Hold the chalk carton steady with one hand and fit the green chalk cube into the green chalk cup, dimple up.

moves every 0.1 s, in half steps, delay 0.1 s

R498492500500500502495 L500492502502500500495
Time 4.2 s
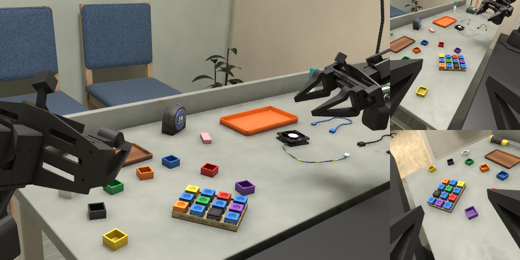C522 R553569449413545478477503597066 L476554370545533583587504451066

R491494498502496501500 L505496511500504502500
R482498494504490499489 L510502526499512506491
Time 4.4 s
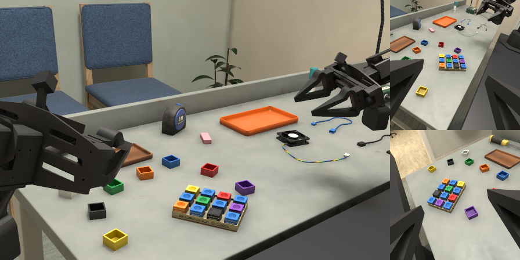C522 R553569449413545478477503597061 L476554370545533583587504451061

R471506491505482497500 L519512545496520509500
R457510486507476496495 L525518562495528514495
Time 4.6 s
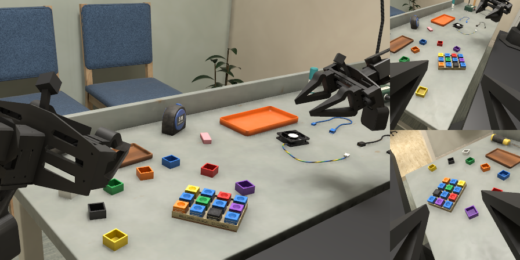C522 R552570449414546477475502597055 L477555372547535581585506448055

R453514485509472494500 L530526573493534514500
R450518481508470492495 L534530580492538516494
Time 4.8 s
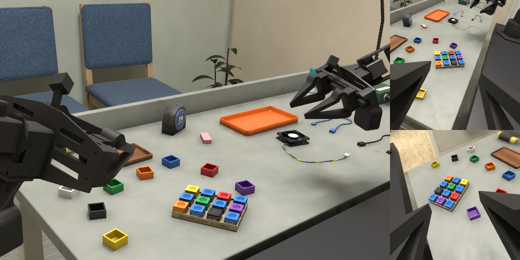C522 R550572448417548472469501595050 L479557376552539576580508441050

R448520482508468492500 L536534582492540518500
R448520482508468492494 L538534581490540519495
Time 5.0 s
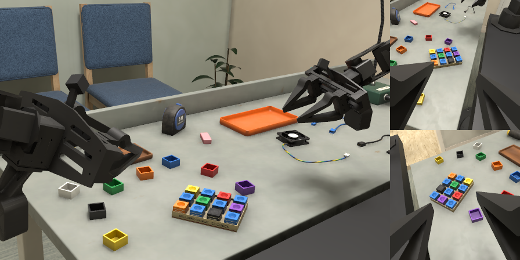C522 R546574447420551467462500593045 L482560382558543569573510433044

R449520484508468492500 L538536579490540519500
R451520483508468492495 L537536577490540519495
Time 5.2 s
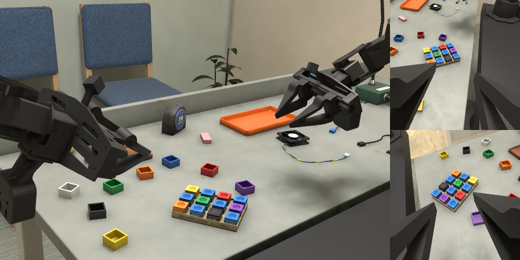C522 R543576445425554462455500589039 L484564388562548562565512425039

R451522483508468492500 L537538577493542520500
R451522483508468492495 L537538577493542520495
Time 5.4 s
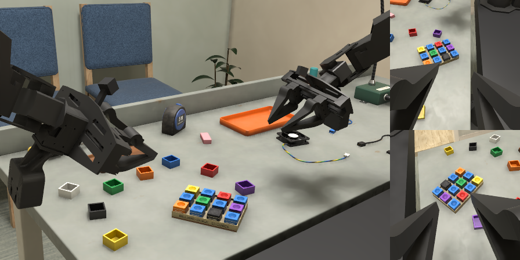C522 R540578444430557457447499585034 L487567393566553553557512418034

R451524483508470492500 L537538577493542520500
R453524483508470492500 L537540577493542520500
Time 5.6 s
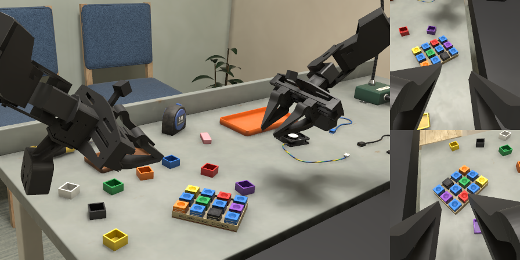C522 R537581443435560453441499580029 L489570399568558545547513412029

R453526483508468492500 L537540577493542520500
R453526483508468492500 L537542577493542520500
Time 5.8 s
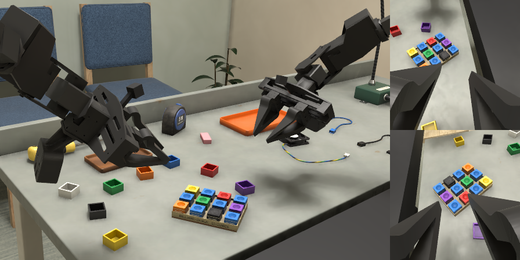C522 R534583442441563450435499576029 L492574405569563535536512408029

R453528485508468492500 L537542577493540520500
R453528485508468492500 L537544575493540520500
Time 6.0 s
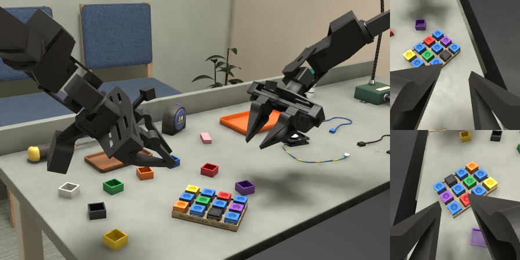C522 R530586440447565446428499570029 L494578410569568526525511404029

R455530484508468492500 L536546574493540522500
R457532484508468492500 L536546572493542522500
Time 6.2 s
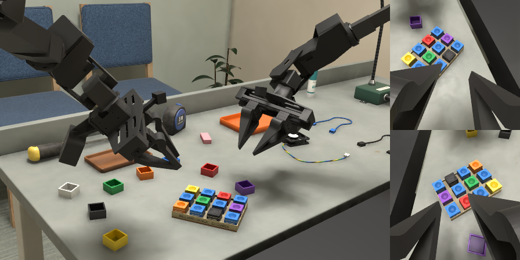C522 R527589439453568443423500564029 L497582416567572517514510402029

R459534485508468492500 L536546572493542520500
R462536487508470492500 L535548568493542520500
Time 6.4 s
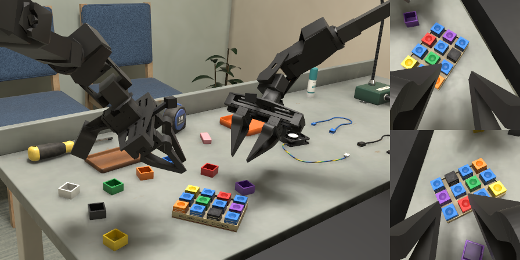C522 R525592438460570441418501557029 L499586421564576508503508400029

R466536488508470492500 L531550562493540520500
R471536491509470494500 L528552555493538520500
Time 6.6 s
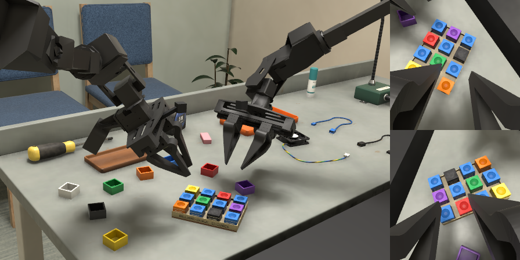C522 R522595437467573440414502550029 L502591426560580499492504400029

R475532492507474494500 L522546542494532518500
R483524496505478497500 L517538529497526513500
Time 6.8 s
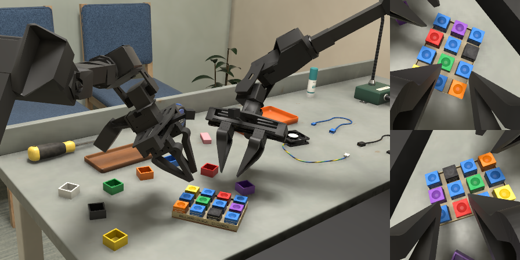C522 R521599436473575439410504544029 L503596431555583490482501402029

R487512497 L511522518500518508500
R489502498502490501500 L507508511501512504500
